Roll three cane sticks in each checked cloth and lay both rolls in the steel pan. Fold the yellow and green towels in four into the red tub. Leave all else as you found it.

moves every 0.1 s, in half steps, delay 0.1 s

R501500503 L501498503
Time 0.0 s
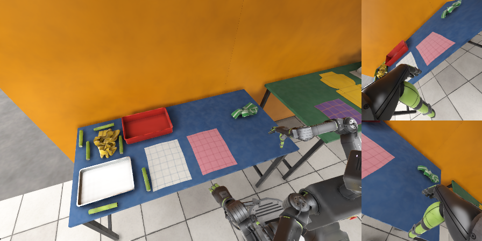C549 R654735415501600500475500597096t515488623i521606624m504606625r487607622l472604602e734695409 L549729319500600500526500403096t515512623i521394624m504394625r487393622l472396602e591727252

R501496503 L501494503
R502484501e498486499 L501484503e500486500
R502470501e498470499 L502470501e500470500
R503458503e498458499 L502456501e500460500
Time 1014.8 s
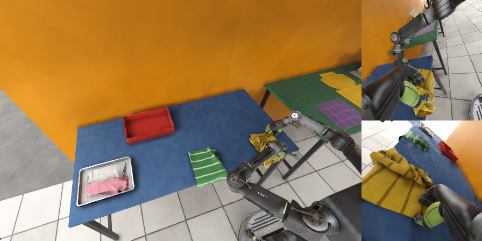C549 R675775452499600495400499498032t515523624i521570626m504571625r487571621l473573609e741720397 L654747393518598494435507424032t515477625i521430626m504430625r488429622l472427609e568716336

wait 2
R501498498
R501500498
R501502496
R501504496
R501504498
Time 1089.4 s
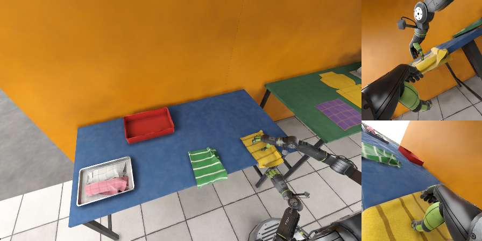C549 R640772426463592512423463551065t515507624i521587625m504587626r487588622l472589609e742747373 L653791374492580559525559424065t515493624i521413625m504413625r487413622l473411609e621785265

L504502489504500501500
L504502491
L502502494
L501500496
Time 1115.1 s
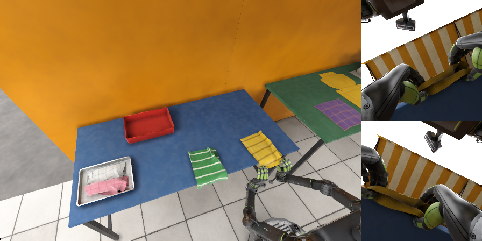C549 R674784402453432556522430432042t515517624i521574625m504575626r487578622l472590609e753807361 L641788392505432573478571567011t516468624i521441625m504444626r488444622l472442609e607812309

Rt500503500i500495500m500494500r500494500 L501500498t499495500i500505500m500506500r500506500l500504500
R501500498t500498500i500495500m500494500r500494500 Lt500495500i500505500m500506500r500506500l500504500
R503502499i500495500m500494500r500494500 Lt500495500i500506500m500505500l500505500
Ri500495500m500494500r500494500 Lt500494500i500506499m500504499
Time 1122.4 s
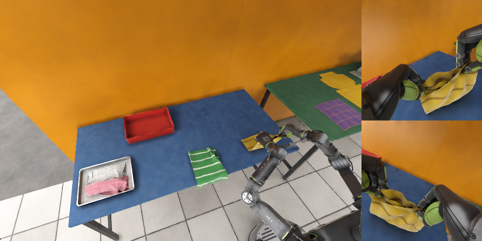C549 R665738427461589525471463588000t515535623i521546624m503544623r488547622l472588610e749753382 L632739417517589543529537412000t517460625i523448626m506451627r488453622l472451609e596759333

hold
R501490498 L500492500
R501480498e500482500 L501480498e500482500
R501468498e500470500 L501468498e498468499
R501460498e500464500 L501460498e500462500
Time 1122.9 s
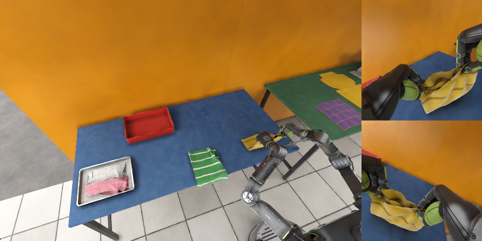C549 R665734427461589525471462588000t515535623i521546624m503544623r488547622l472588610e749749382 L632735417517589543529538412000t517460625i523448626m506451627r488453622l472451609e596755333

R501454498e497458501 L499456497e502458501
R501444498e496448500 L501442498e503448503
R501456498e498460499 L501456498e502458501
R501460496e498462499 L501460496e502462501
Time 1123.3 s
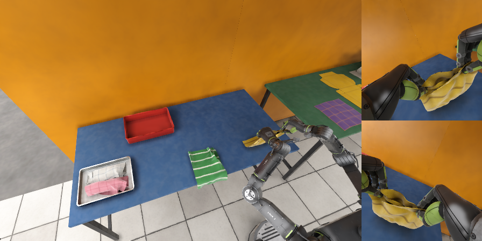C549 R665725428461589525471463588000t515535623i521546624m503544623r488547622l472588610e748742382 L632726417517589543529537412000t517460625i523448626m506451627r488453622l472451609e596747333

R501456498e500458500 L501456498e500458500
R501456498e500458500 L501456498e500458500
R501454498e498458499 L501454498e502458501
R501454498e498456499 L501452498e502456501
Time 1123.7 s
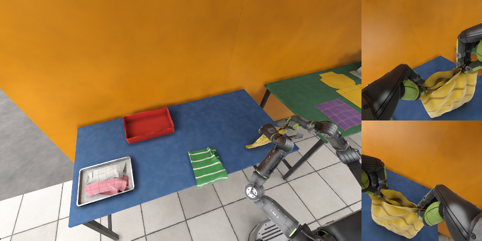C549 R665715428461589525471463588000t515535623i521546624m503544623r488547622l472588610e748731382 L632716417517589543529537412000t517460625i523448626m506451627r488453622l472451609e596736333

R501454498e500456500 L501452496e500454500
R501456496e500456500 L501454496e500456500
R501454496e500456500 L501454498e500458500
R501458498e498462499 L501460498e502462501
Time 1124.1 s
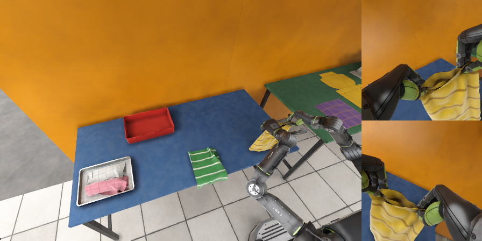C549 R665706427461589525471463588000t515535623i521546624m503544623r488547622l472588610e749723382 L632708417517589543529537412000t517460625i523448626m506451627r488453622l472451609e596729333

R501456498e498460499 L501456498e502460501
R501454498e498456499 L501452498e502456501
R501454498e500454500 L501452498e500454500
R501454498e500456500 L501454496e500456500
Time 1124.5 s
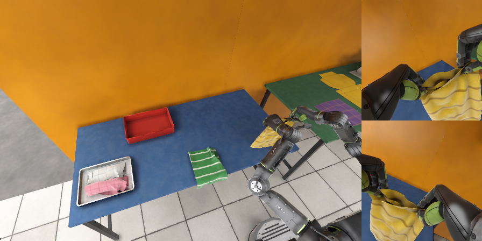C549 R665696428461589525471463588000t515535623i521546624m503544623r488547622l472588610e749711382 L632697417517589543529537412000t517460625i523448626m506451627r488453622l472451609e596717333

R501452496e498456499 L501454496e500456500
R501460496e498464499 L501462498e502466501
R501466498e500466500 L501466498e500466500
R501468498e500468500 L501468498e500466500
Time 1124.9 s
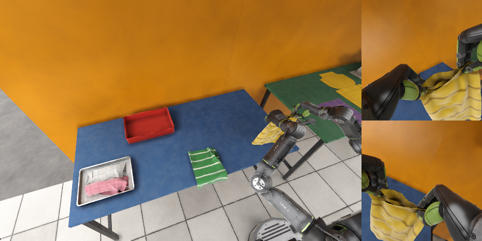C549 R665688427461589525471463588000t515535623i521546624m503544623r488547622l472588610e749705382 L632690417517589543529537412000t517460625i523448626m506451627r488453622l472451609e596710333

R501476498e502476501 L501474496e497476497
R501486496 L501486496
hold
hold
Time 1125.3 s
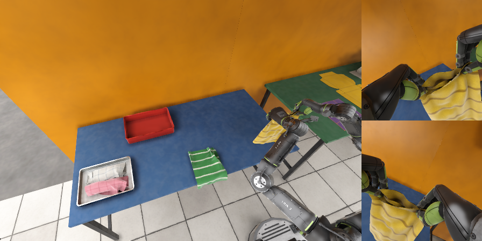C549 R665685427461589525471463588000t515535623i521546624m503544623r488547622l472588610e749700382 L632686417517589543529537412000t517460625i523448626m506451627r488453622l472451609e596705332

R501494498
hold
hold
hold
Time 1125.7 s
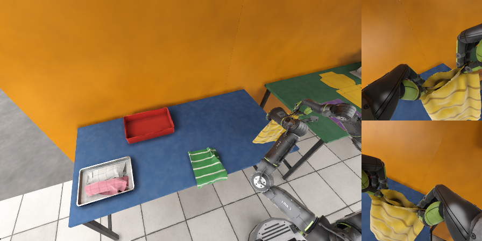C549 R665684428461589525471463588000t515535623i521546624m503544623r488547622l472588610e749700382 L632686417517589543529537412000t517460625i523448626m506451627r488453622l472451609e596705332

hold
hold
hold
hold
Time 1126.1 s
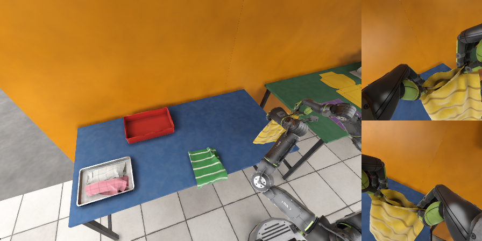C549 R665684428461589525471463588000t515535623i521546624m503544623r488547622l472588610e749700382 L632686417517589543529537412000t517460625i523448626m506451627r488453622l472451609e596705332

hold
B501503500
B504507500
B507512500
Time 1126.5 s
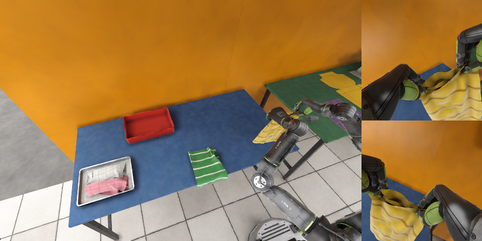C549 R665684428461588525471462588000t515535623i521546624m503544623r488547622l472588610e747700383 L632685417517589543529537412000t517460625i523448626m506451627r488453622l472451609e594705333

B509517500
B512522499
B514527499
B516531500
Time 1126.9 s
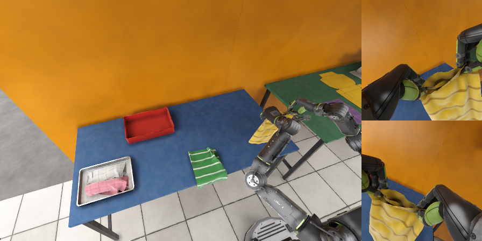C549 R656684429461589525471463588000t515535623i521546624m503544623r488547622l472588610e741700384 L623686419517589543529537412000t517460625i523448626m506451627r488453622l472451609e588705334

B519535500
B521539499
B523543499
B525546499
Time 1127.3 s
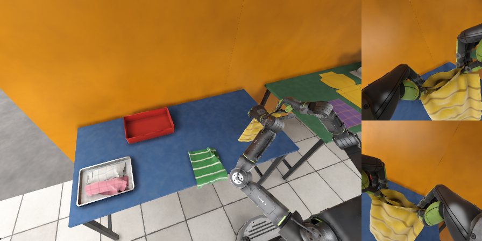C549 R638684433461589525471463588000t515535623i521546624m503544623r488547622l472588610e724700387 L606686422517589543528537412000t517460625i523448626m506451627r488453622l472451609e571705337

B526549499
B528553499
B530556499
B531558499
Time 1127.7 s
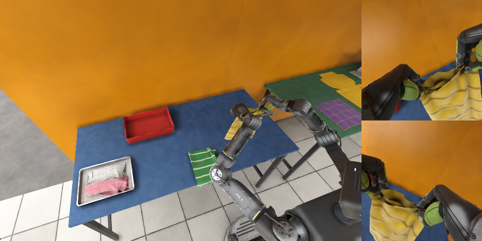C549 R614684437461589525471462588000t515535623i521546624m503544623r488547622l472588610e701700391 L581686427517589543528537412000t517460625i523448626m506451627r488453622l472451609e547705342

B532560499
B533562499
B534563499
B534564499
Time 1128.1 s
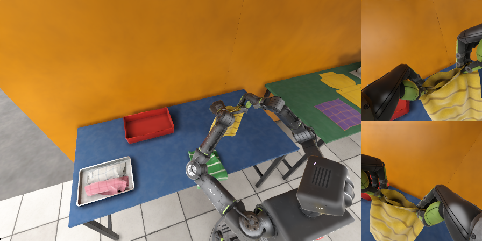C549 R581684443461589525472463588000t515535623i521546624m503544623r488547622l472588610e664700397 L548686433517589543528537412000t517460625i523448626m506451627r488453622l472451609e511705349

B534565499
B535565499
B535565499
B535565499
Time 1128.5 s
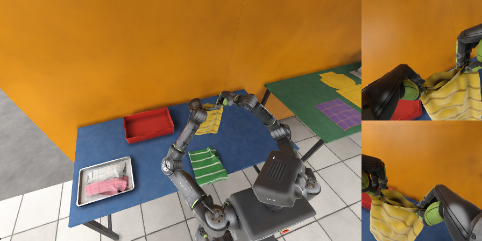C549 R549684449461589525472462588000t515535623i521546624m503544623r488547622l472588610e633700403 L516686439517589543528537411000t517460625i523448626m506451627r488453622l472451609e479705355

B534564499
B533563499
B533562499
B532560499
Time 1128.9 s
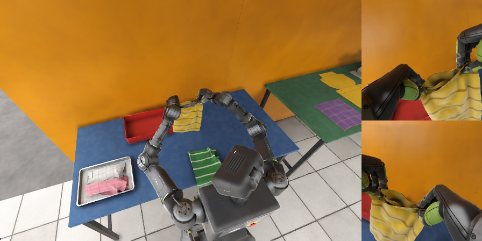C549 R522684455461589525472463588000t515535623i521546624m503544623r488547622l472588610e609700407 L489686445518589543527537411000t517460625i523448626m506451627r488453622l472451609e456705360

B531558499
B529555499
B528552499
B526549499
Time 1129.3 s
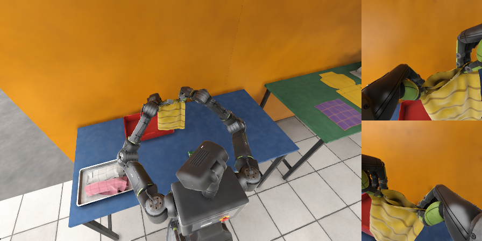C549 R492684461462589526472463589000t515535623i521546624m503544623r488547622l472588610e575700414 L459686451518589543527537411000t517460625i523448626m506451627r488453622l472451609e421705367

B524546499
B522542499
B521538499
B519534500
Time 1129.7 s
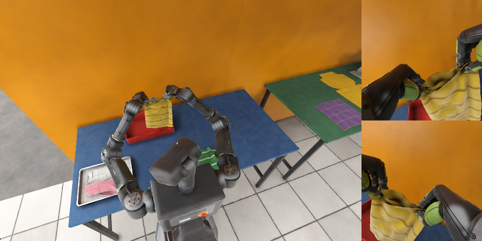C549 R473684464462589526473463589000t515535623i521546624m503544623r488547622l472588610e559700417 L440686455518589543527537411000t517460625i523448626m506451627r488453622l472451609e405705370

B516530500
B513526500
B511521499
B509516499
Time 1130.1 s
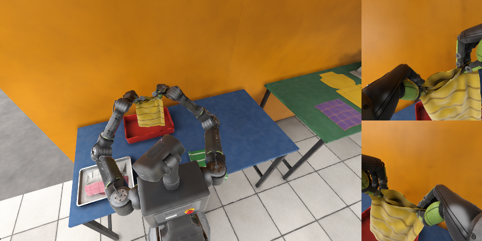C549 R460684467462589526473463589000t515535623i521546624m503544623r488547622l472588610e544700420 L427686457518589543527537411000t517460625i523448626m506451627r488453622l472451609e390705373

B506512500
B504507500
hold
hold
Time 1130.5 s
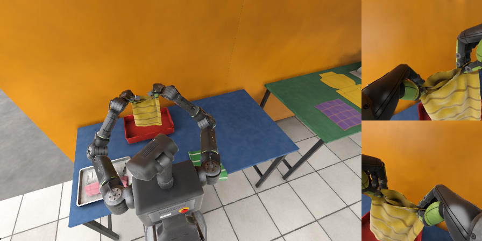C549 R455684468462589526473463589000t515535623i521546624m503544623r488547622l472588610e538700421 L422686459518589543527537411000t517460625i523448626m506451627r488453622l472451609e384705375

hold
hold
hold
hold
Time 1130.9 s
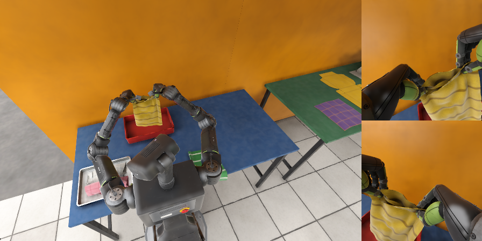C549 R456684468461589526473462589000t515535623i521546624m503544623r488547622l472588610e538700421 L422686459518589543527537411000t517460625i523448626m506451627r488453622l472451609e384705375

hold
hold
hold
hold
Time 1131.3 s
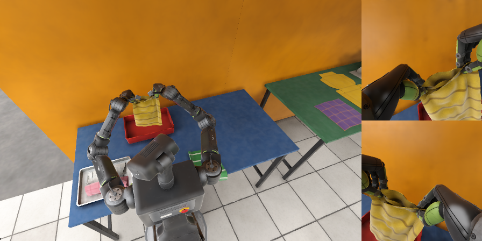C549 R455684468462589526473463589000t515535623i521546624m503544623r488547622l472588610e538700421 L422686459518589543527537411000t517460625i523448626m506451627r488453622l472451609e384705375

hold
hold
hold
hold
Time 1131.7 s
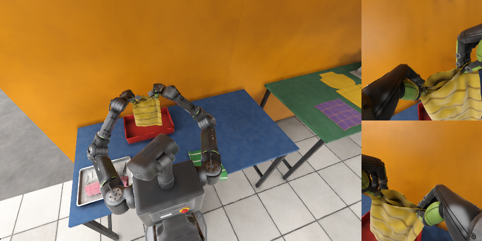C549 R455684468461589526473463589000t515535623i521546624m503544623r488547622l472588610e538700421 L422686459518589543527537411000t517460625i523448626m506451627r488453622l472451609e384705375

hold
hold
hold
hold
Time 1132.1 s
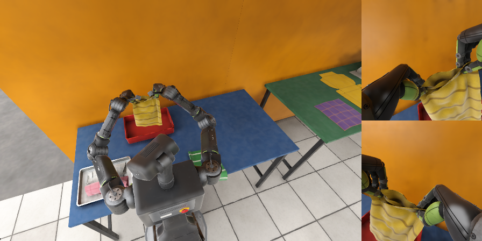C549 R455684468461589526473463589000t515535623i521546624m503544623r488547622l472588610e538700421 L422686459518589543527537411000t517460625i523448626m506451627r488453622l472451609e384705375

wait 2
R498510499500496500500 L498510493500496500500
R493522502501492498500 L494524487501492498500
R492526503499492497500 L492530486501490498500
R490526503499492497500 L494526489499492497500
